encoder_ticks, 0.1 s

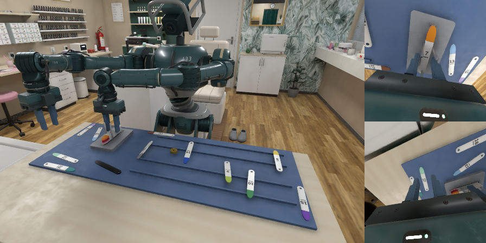R joints 98 39 -88 63 -87 100 -58, 577 -311 126, -1 0 -100, -99 14 1, 30. L joints 94 -16 -91 59 -85 90 -105, 435 -162 59, 0 0 -100, -1 -100 0, 30. Torso joints 352. Base. Camera 1073 310 442, -87 -25 -43, -27 96 0
3168,2497,1044,2759,1056,3182,1384,30,3116,1864,1010,2725,1076,3070,852,30,352,0,0,2048

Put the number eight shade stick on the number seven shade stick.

3168,2497,1044,2760,1056,3182,1384,30,3124,1865,1015,2725,1081,3077,852,30,352,0,0,2048
